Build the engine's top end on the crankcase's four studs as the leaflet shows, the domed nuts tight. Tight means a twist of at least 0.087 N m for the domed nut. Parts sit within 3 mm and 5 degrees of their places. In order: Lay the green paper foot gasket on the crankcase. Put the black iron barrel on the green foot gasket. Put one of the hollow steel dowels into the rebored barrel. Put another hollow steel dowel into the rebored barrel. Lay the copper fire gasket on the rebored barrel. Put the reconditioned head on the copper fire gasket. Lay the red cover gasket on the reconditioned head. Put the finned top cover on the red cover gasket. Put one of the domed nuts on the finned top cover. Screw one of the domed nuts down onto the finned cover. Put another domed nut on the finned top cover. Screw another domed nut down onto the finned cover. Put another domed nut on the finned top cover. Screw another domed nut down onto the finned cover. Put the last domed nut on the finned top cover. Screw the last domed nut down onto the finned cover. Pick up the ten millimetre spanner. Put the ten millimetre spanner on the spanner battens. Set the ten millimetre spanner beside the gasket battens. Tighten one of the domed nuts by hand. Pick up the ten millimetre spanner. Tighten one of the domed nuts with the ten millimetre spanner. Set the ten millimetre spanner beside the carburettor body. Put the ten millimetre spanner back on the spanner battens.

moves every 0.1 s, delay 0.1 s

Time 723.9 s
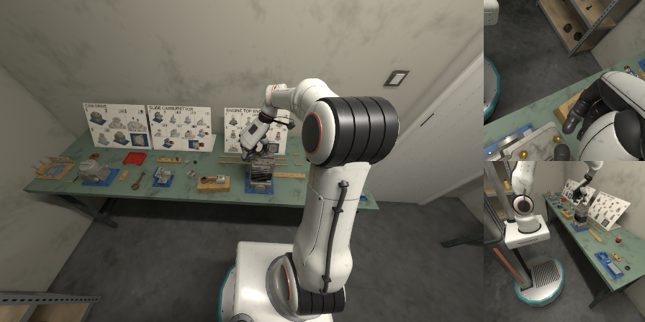C550 R517645382519598510413521456006t524547655i525587657m509561605r486557594l470556584e539540299 E503549

R500480504501502501500
R501481520501508504500
R502490537501513507500
R504508545501516509500
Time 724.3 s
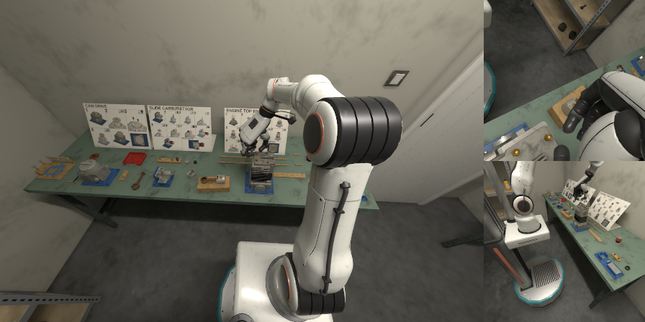C550 R517639386517598510410519460009t524545655i525589657m509562606r486557594l470555585e539540299 E503549

R506523545502518509500
R510533541503518508500
R512538536503517507500
R513542531503516506500
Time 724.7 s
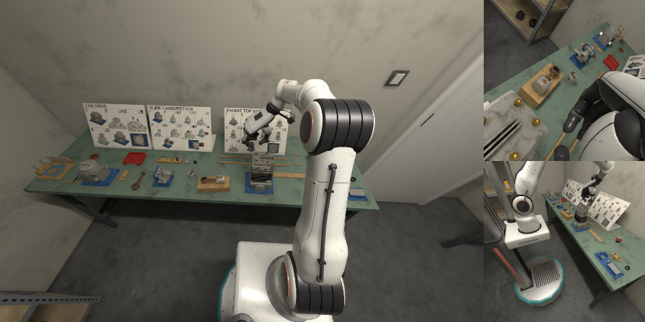C550 R518647404507600506402508484009t524545655i525589657m509562606r486557594l470555585e543548312 E503549

R514544529504515505500
R516546525504515505500
R516547522503514504500
R516548519502513503500
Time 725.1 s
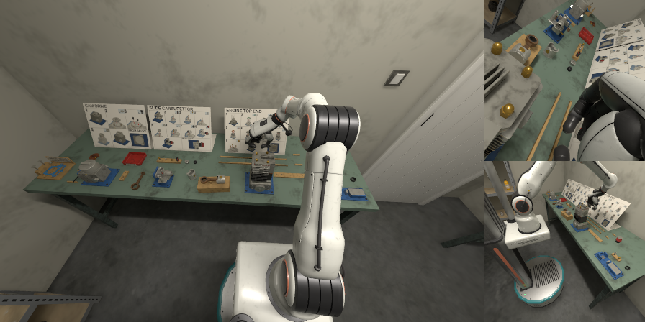C550 R523666418501600507400500508009t524545655i525589657m509562606r486557594l470555585e548558323 E503549

R515549517502513503500
R515550514502512502500
R514547511502510502500
R510537507502507501500
